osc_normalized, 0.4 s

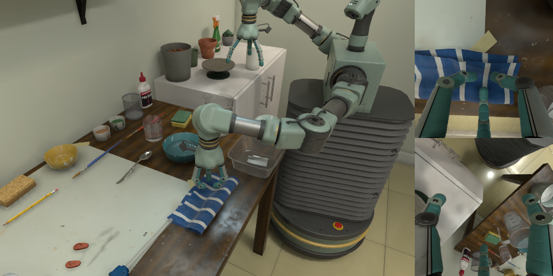R 450 46 243, 0 0 -100, 0 100 0, 142, tips 0 -82 147, 71 41 147, -71 41 147. L 448 620 31, 0 1 -100, 36 -93 -1, 28, tips 0 22 146, 19 -11 146, -18 -11 146. Camera 246 1282 679, 25 -79 -57, -96 -29 -1

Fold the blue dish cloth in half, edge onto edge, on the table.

[0.000, 0.000, 0.000, 0.000, 0.000, 0.000, -1.00, 0.000, 0.000, 0.000, 0.000, 0.000, 0.000, 0.000, 0.000, 0.000, 0.002, -0.037, -0.088, 0.000, 0.000, 0.000, 0.57, 0.000, 0.009, 0.009, 0.004, -0.007, 0.004, -0.009, -0.005, 0.010]
